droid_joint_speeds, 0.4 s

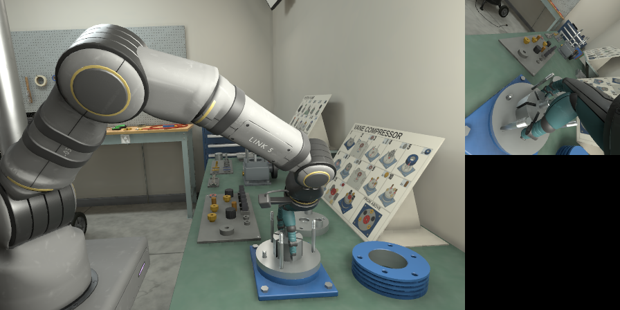R joints 32 43 45 94 10 51 -91, 488 117 75, -1 -1 -100, 2 100 -1, 73, tips 13 -4 105, 20 82 105, 5 83 106. Torso joints 486. Base. Camera 359 -405 368, 4 98 -20, 100 -4 -4

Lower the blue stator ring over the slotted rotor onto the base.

[0.17, 0.12, 0.06, -0.45, 0.24, 0.21, 0.06, 0.23, 0.000, 0.021, 0.000, 0.000, -0.021, 0.000, 0.000, -0.019, 0.000, 0.000, 0.000, 0.000, 0.000]
